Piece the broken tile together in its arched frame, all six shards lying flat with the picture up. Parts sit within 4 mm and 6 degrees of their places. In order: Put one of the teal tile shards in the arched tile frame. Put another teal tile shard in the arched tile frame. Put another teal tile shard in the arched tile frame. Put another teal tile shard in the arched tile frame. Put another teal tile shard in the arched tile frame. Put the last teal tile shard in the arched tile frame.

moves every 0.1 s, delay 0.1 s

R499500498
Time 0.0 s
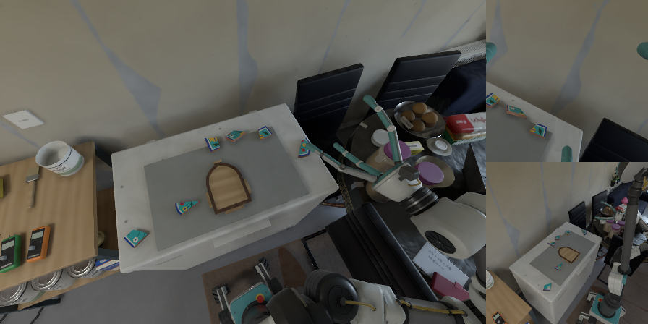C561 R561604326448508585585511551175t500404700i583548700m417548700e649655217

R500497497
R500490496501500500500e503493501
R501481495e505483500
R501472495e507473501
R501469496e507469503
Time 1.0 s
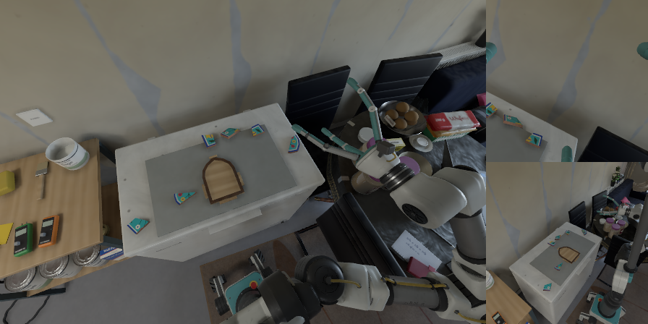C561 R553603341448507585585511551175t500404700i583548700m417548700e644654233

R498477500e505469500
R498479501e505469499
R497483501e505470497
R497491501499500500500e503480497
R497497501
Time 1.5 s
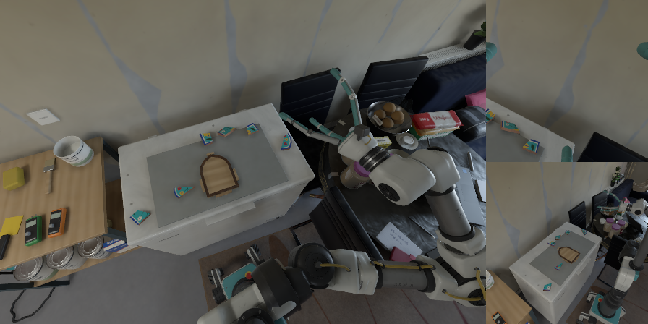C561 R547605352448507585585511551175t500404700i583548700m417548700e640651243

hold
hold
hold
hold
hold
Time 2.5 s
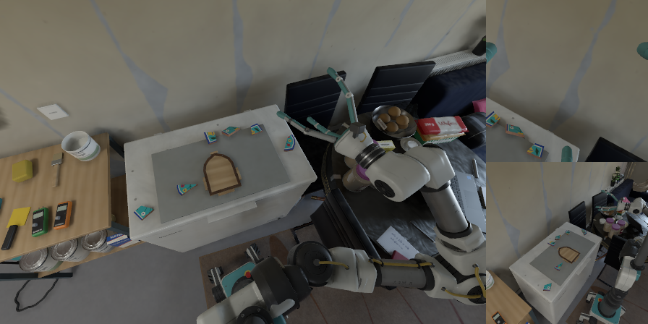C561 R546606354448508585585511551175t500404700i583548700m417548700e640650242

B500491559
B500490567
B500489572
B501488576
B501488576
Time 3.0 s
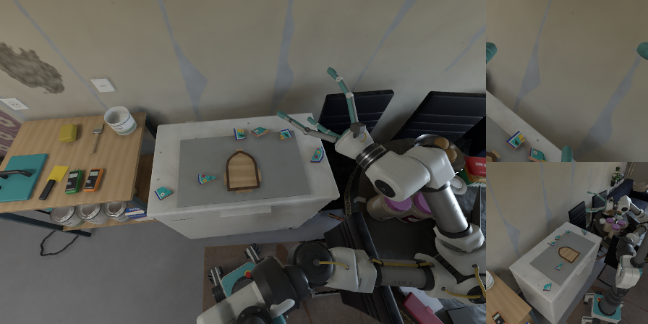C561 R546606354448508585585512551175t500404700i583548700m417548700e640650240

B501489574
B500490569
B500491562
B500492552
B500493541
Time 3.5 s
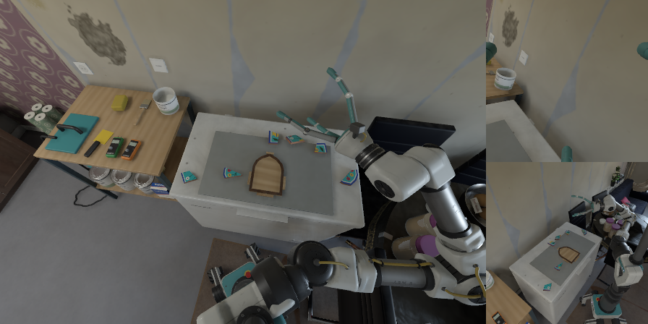C561 R546607354448508585585512551175t500404700i583548700m417548700e640650241

B500495529
B500498516
hold
hold
hold
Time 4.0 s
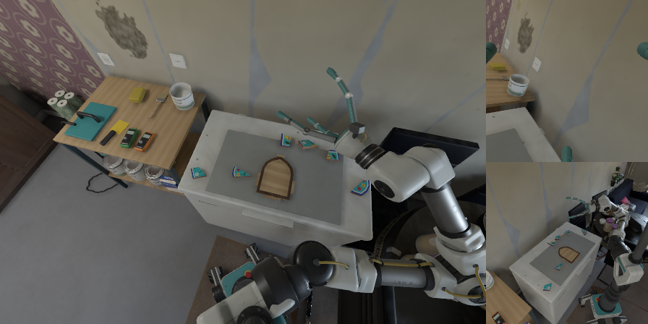C561 R545607353448508585585511551175t500404700i583548700m417548700e639650244

hold
hold
R504503501497501499500t500503500i498499500m502499500
R508506503494502498500t500508500i493496500m507496500
R514510505489503497500t500512500i490494500m510494500
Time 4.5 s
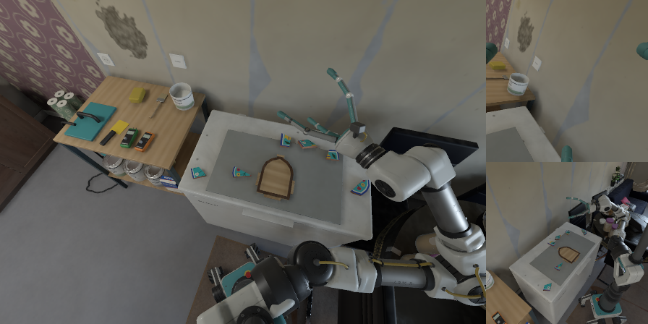C561 R546607354448510585585512551175t500406700i582547700m418547700e640650244

R519514507485505496500t500511500i490495500m510495500
R524518509482507495500t500511500i491495500m509495500
R527522511480508494500t500511500i491495500m509495500
R529524512478510493500t500511500i491494500m509494500
R530526513478511493500t500511500i491494500m509494500
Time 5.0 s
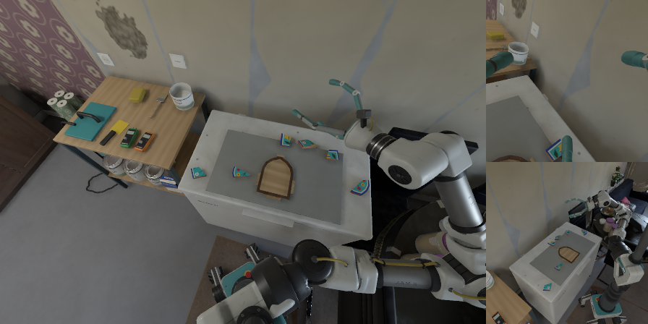C561 R557616358457533584590517540137t500426700i565538700m435538700e639643244

R530527514479512493500t500511500i491494500m509494500
R530530514480513493500t500510500i490495500m510495500
R531532514480514493500t500505500i494497500m506497500
R531534514481515493500t500517499i478488499m522488499
R531537515482516494500t500501500i498499500m502499500
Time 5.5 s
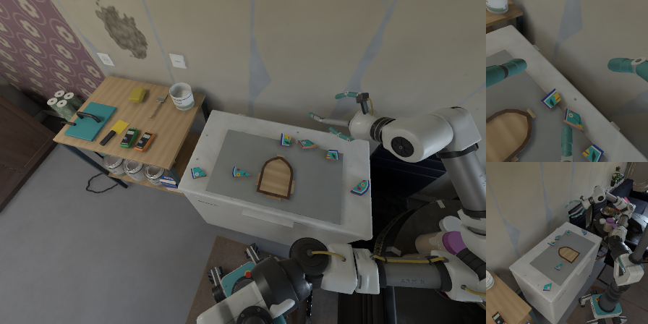C561 R572630364476562575597517517107t500440700i552530700m448530700e636628245

R531540515483517494500
R532544515484518495500
R533547515485519496500
R533550515486520497500
R534553515486520498500
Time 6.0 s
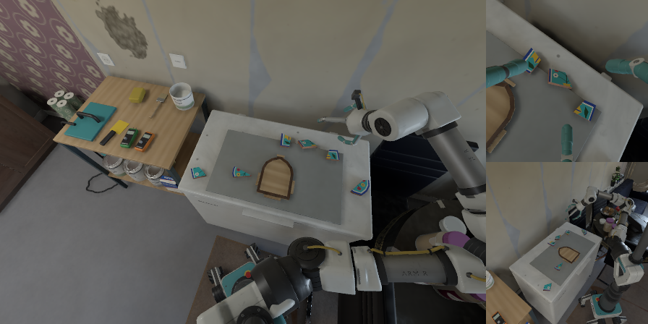C561 R587649370499580560599511488104t500441700i550529700m450529700e631615250

R533556516487519500500
R533558515488519502500
R532561515488519504500
R531561514488519505500
R529562513486518507500
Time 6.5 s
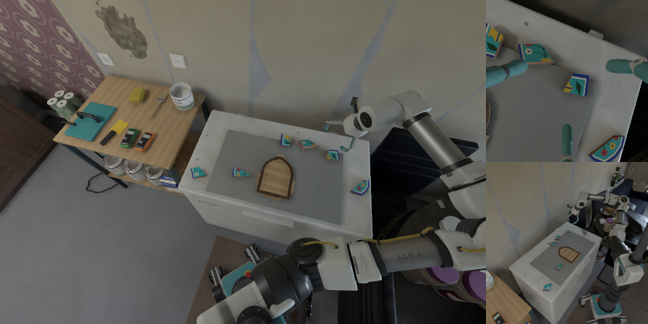C561 R603674375511590542591508459104t500441700i550529700m450529700e629611261

R528561513485518508500
R526559512484517509500
R524556511483516509500
R520549509484514509500
R516542507485511508500
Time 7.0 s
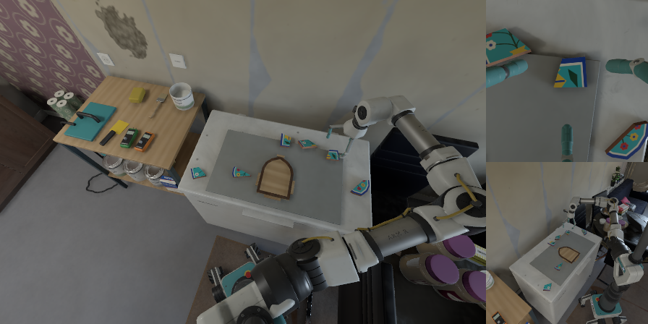C561 R613698379508598519578506437104t500441700i550529700m450529700e629619278

R511531505488508506500
R507522503491506504500
R504512501494504502500
R501505499
hold
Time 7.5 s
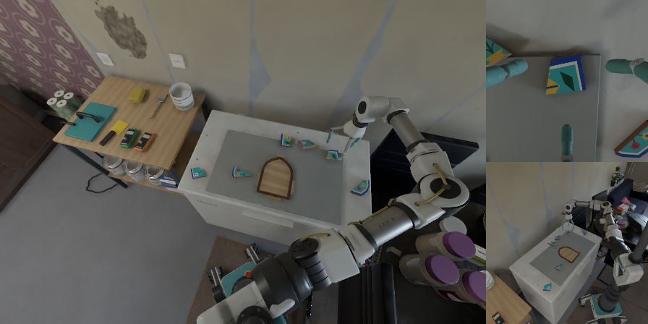C562 R617712380500600501569501427104t500441700i550529700m450529700e628630290

hold
hold
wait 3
R499500497
hold
hold
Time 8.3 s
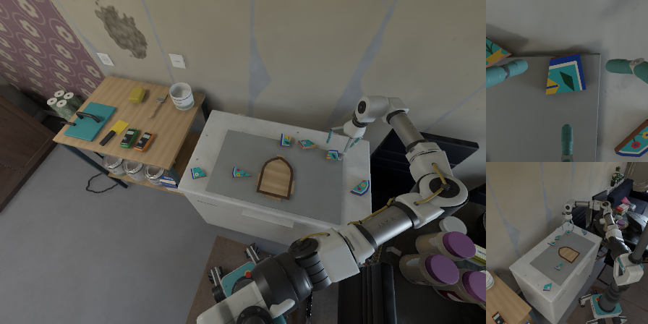C562 R618712380500600500568500427104t500441700i550529700m450529700e628630291

hold
hold
R499509499t500504500i496498500m504498500
R498519500501499499500
R498526500t500504500i496498500m504498500
R499526500t500505500i496497500m504497500
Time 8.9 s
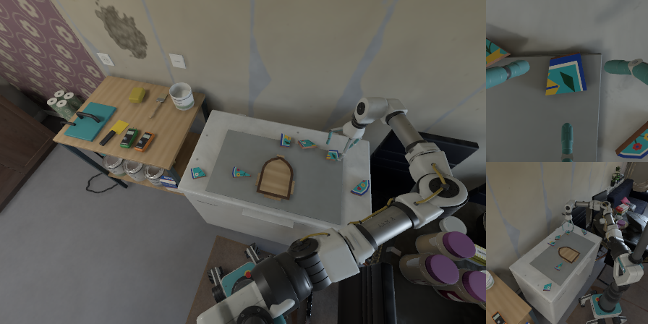C561 R617713380500600500568500427100t500443700i548528700m452528700e628631291

R500522500i496497500m504497500
R500519499t500505500i496497500m504497500
R499515499t500505500i496498500m504498500
R499512498t500505500i496498500m504498500
R499507498t500505500i496498500m504498500
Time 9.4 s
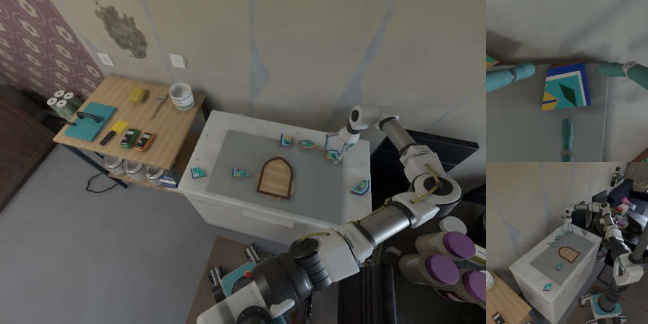C562 R617724381500600500569500428084t500451700i542524700m458524700e628634292

Rt500505500i496498500m504498500
Rt500505500i496497500m504497500
Rt500505500i495497500m505497500
Rt500505500i495497500m505497500
Rt500505500i495498500m505498500
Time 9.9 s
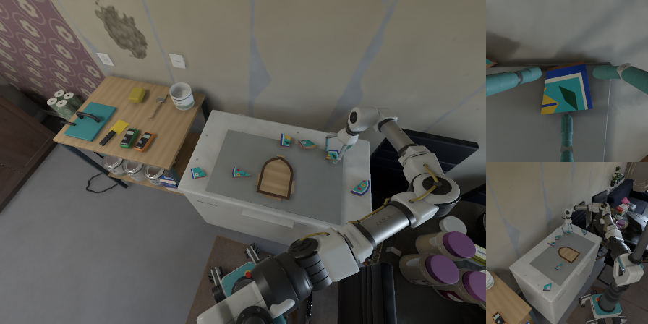C562 R617726381500600500569500428069t500459700i536520700m464520700e628634293

Rt500505500i495497500m505497500
Rt500506500i495497500m505497500
Rt500506500i495497500m505497500
Rt500501499i499499499m501499499
Rt500505498i493496498m507496498
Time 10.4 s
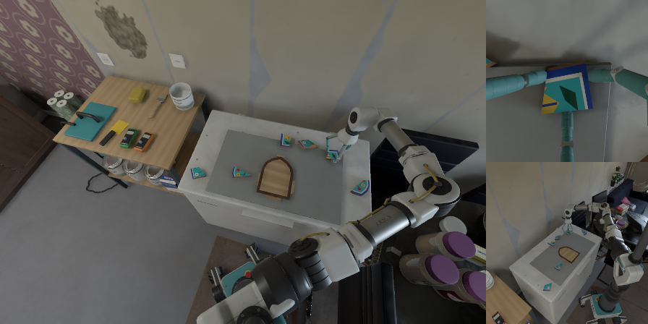C562 R617726381500600500569500428055t500467700i529517700m470517700e628634293

hold
hold
R499498499
R499496499
R499490498500499500500
R497483497501498500500
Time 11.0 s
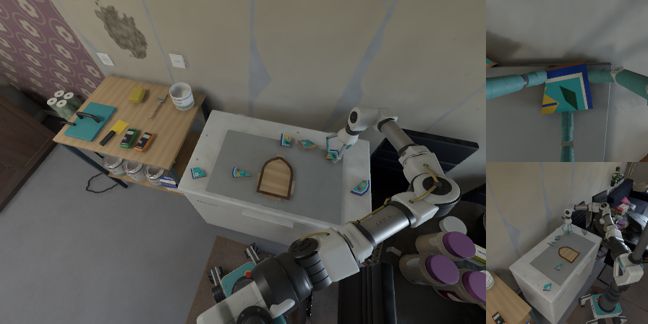C562 R617725381500600500569500428054t500467699i529517699m471517699e628634293

R490475493504491498500
R481471488507484495500
R473471483513476490500
R465476478518470486500
R458481474521464482500
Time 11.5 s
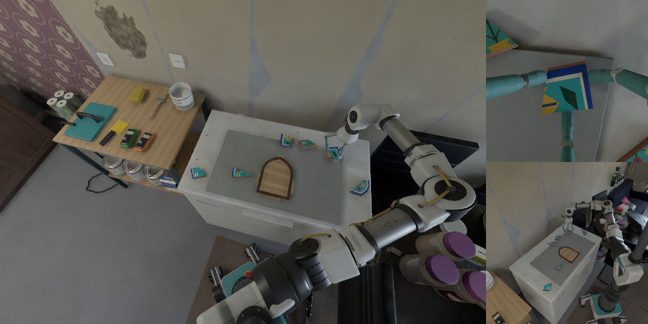C562 R612716378505600508580501440054t500467699i529517699m471517699e628626286

R452485471520459480500
R448488470515455479500
R445490470509453479500e497484479
R444492470503452480500
R443493471497452480500
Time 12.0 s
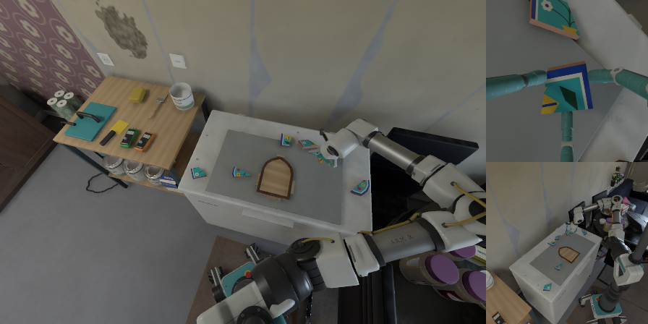C561 R594708370518589541598483495054t500467699i529517699m471517699e627611271

R444496471494451481500
R444498472493451481500
R444499472494451481500
R444500472494451481500
R444502472494451482500
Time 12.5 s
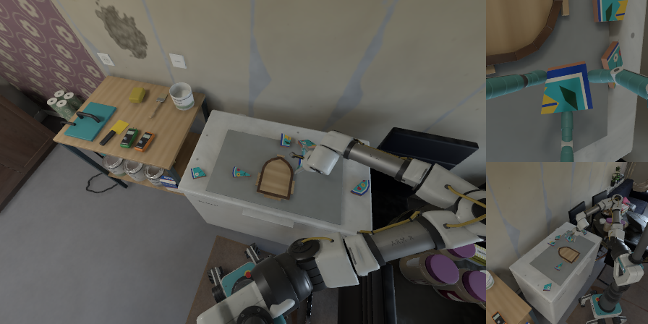C561 R570706359511588547568459561054t500467699i529517699m471517699e626609273

R445504473492451484500
R447506475488452486500
R451507479483455488500
R458508483480461491500t500504500i494495499m507496499
R464508487480467493500e489526544
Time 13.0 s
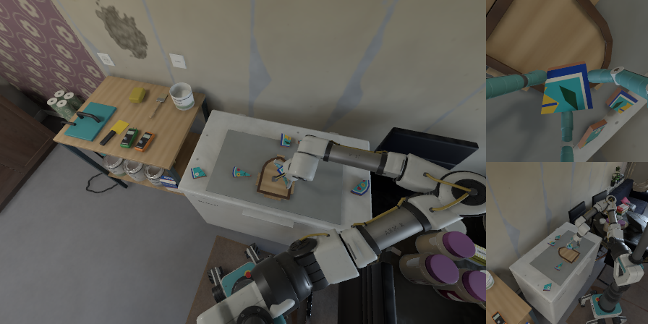C561 R548707349502591540507460591054t500467699i529517699m471517699e623614288

R469508489480471495500e484518541
R471512489480473495500e476504539
R473516491481475496500e470492535
R478520492486480498500
R485520494492487499500
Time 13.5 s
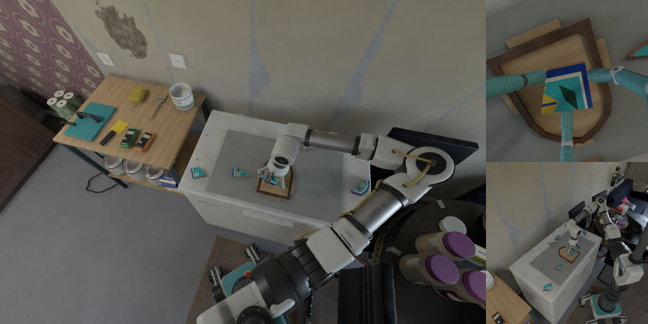C561 R533713341500600508456493590054t500466700i529516700m472517700e613617307

R493514496
R497507497499498500500
hold
hold
hold
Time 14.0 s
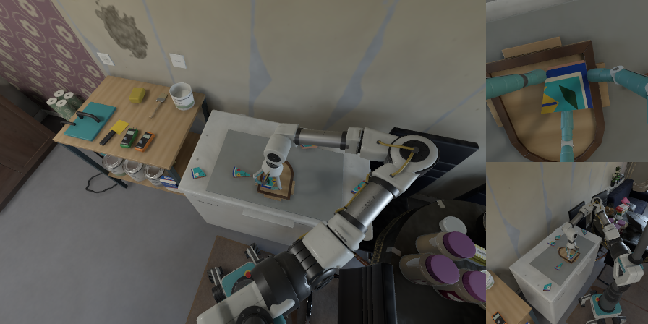C562 R529718339500600500446500584054t500466700i529516700m472517700e608615312

R500507499
R500513499
R500514499t500506499i493497499m505496499
R500511499
R499507499500500501500
R499505499500500502500
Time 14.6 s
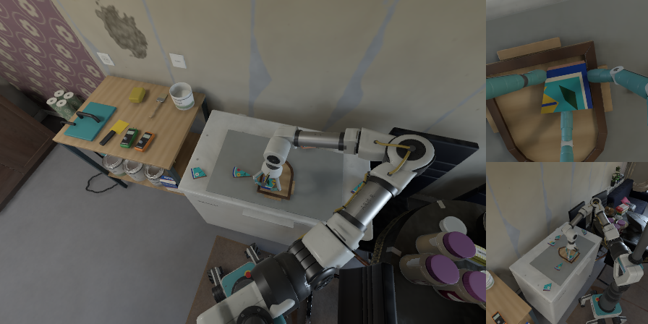C562 R529722339500600500446500584054t500467700i529517700m471516700e607617313

R498504499
R498503498500500502500
hold
hold
hold
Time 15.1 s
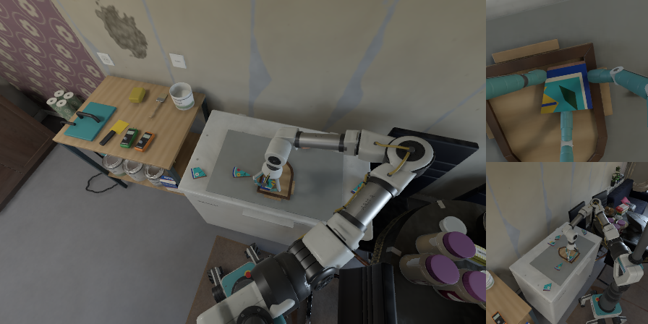C562 R529724339498600500446499584054t500467700i529517700m471516700e609619313

R499501499t500504500i495496499m505497499
R499502499t500501500i498499500m502499500
Rt500499500i501500500m499500500
Rt500499500i501501500m499501500
R499501499t500498500i502502500m498501500
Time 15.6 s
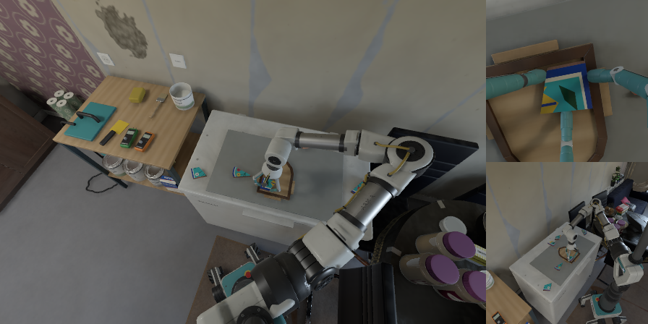C561 R528724339497600500446499584055t500466700i529517700m470517700e609619313

R499499499t500498500i503502500m498501500
R500491500500501500500t500495500i506504501m495503500
R501482502501504500500t500490500i511506500m491506500
R504474506505512500500t500486500i513507500m488508500
R507471511510520501500t500486500i512507500m488507500
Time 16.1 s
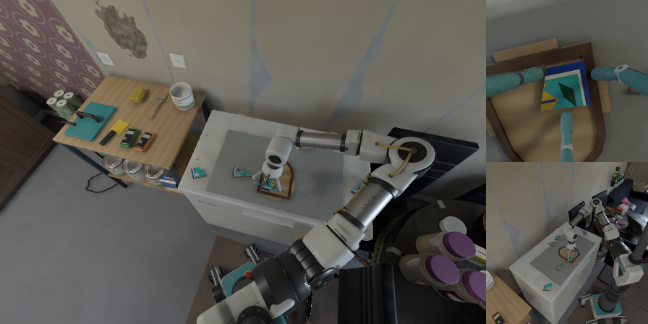C562 R529721339497600500448499585069t500459700i536521700m465520700e610618312

R510474515516527504500
R511479518522532506500i503502500
R513485521525537509500
R513487525524540512500
R514489529520544515500
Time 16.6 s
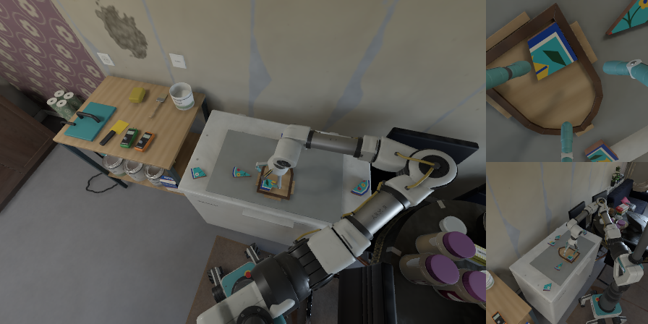C561 R533711348496597525485474595096t500445700i547528700m453527700e617619303

R516491534515547518500
R516493537509549520500
R517495539505550522500
R517497540503550523500
R518498540502549524500
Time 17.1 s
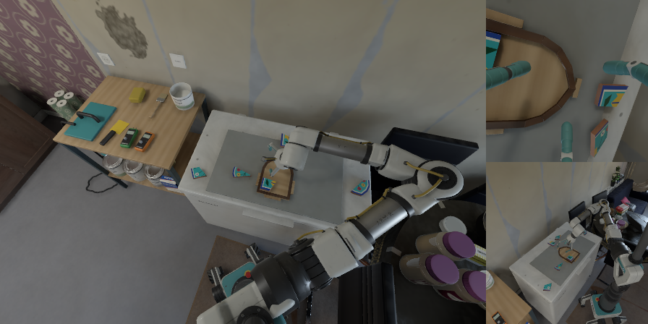C561 R540706365498588547555462574096t500445700i547528700m453527700e622624299

R518500540502549524500
R518501540501548525500
R517503540499549524500e498515511
R517505541495549523500e492502514
R517507540489548521500e480482520
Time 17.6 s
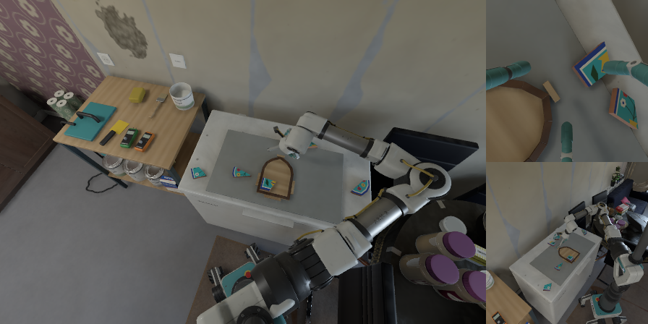C561 R548706382501588548599491514096t500445700i547528700m453527700e623633302

R516508539483545519500e471474526
R514509536478540515500
R512511532476535511500
R509513526476528508500
R506514521479521505500
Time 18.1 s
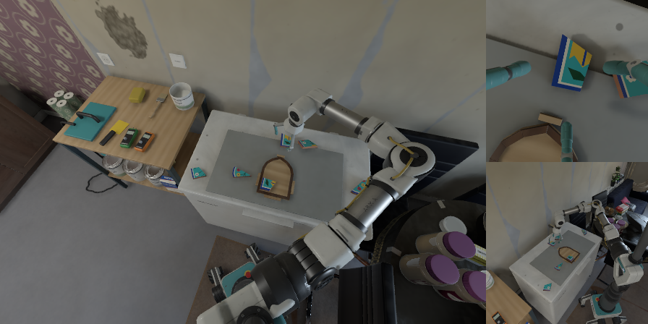C562 R556710397502598522586509450096t500445700i547528700m453527700e610623314

R503515513486514503500
R502516508492509501500
R501512502
R501507500
hold
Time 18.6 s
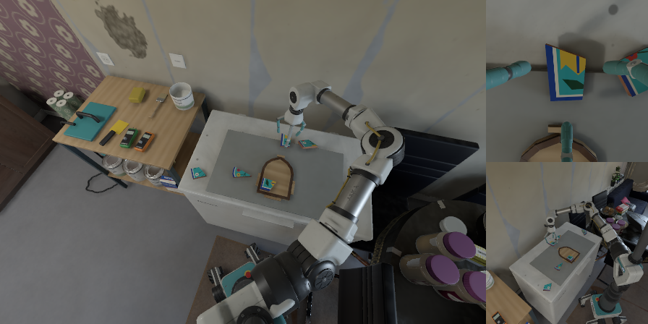C562 R558717401500600500573500431096t500445700i547528700m453527700e598623324

hold
hold
R499507498500500501500t500502500i498499500m502499500
R498513497t500504500i496498500m504498500
R499518497t500504500
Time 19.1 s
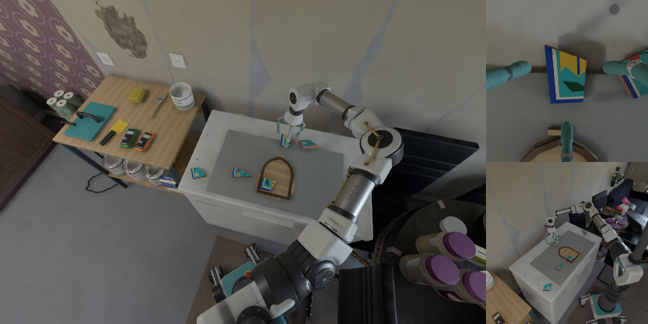C562 R558718402500600500572500431096t500445700i547527700m453527700e598623324

R499517497t500505500i496497500m504498500
R499514498t500505500i496497500m504498500
R499511498t500505500i496497500m504498500
Rt500505500i496497500m504497500
Rt500505500i496498500m504497500
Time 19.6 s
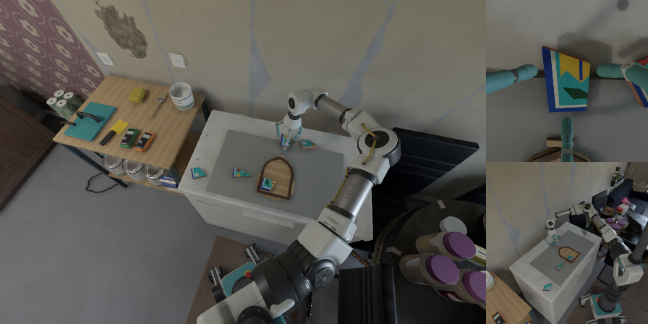C562 R557725401499600500572500431079t500454700i540523700m460523700e598625325

Rt500505500i495498500m505497500
Rt500505500i495498500m505498500
Rt500506500i495497500m505498500
Rt500506500i495497500m505497500
Rt500506500i495497500m505497500
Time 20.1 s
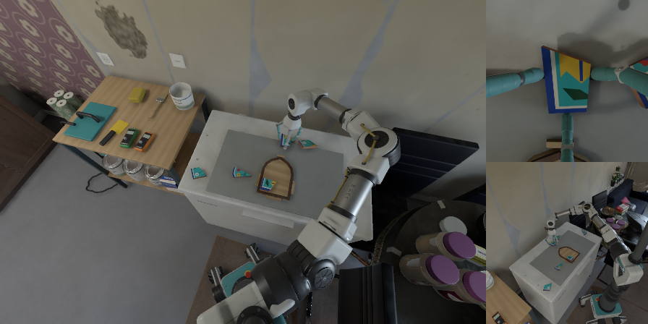C562 R557725401499600500572500431063t500463700i533519700m467519700e598626325

Rt500501499i495497499m501499499
Rt500504499i494496499m505497499
Rt500506498i493495498m507496498
Rt500506499
hold
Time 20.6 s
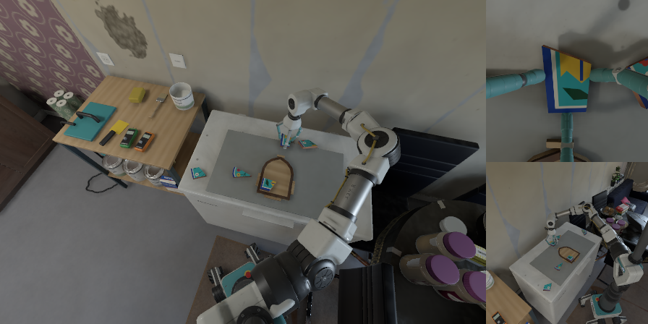C562 R557725401499600500572500431058t500465699i531518700m469518700e598626325

hold
R500499498
R500496498
R500490498
R499483496501499500500
R498476490504496499500
R497472483509492498500
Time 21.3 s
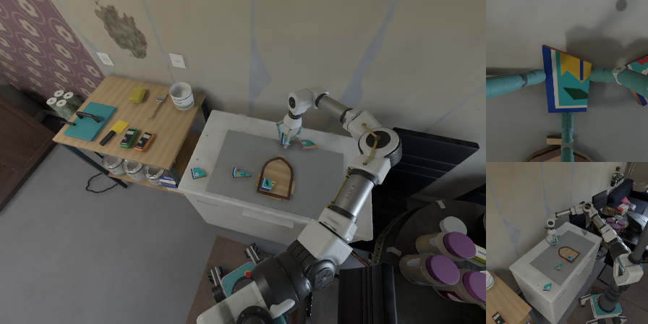C562 R557723401499600500573501431058t500465699i531518700m469518699e599625324

R497473475516488497500e538501467
R496478469521485496500
R495484469522485495500e546525463
R494489472519486495500
R495492475516488495500
